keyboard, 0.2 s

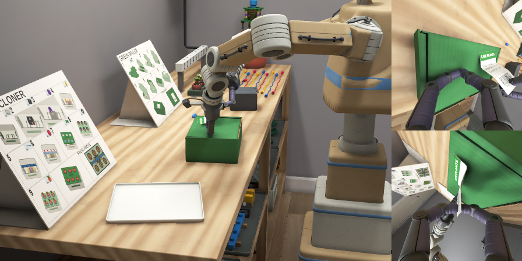R 64 464 1805, -39 58 -72, 81 58 3, 0, tips 0 -4 129, 0 8 130. L 41 519 1697, -5 82 57, -6 -58 82, 0, tips 0 13 147, 0 1 144. Base. Camera 1409, 0 29 96, 100 0 0

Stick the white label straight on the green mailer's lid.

R> a6 r12 s1 l1 thumb 0 1 0 L> d1
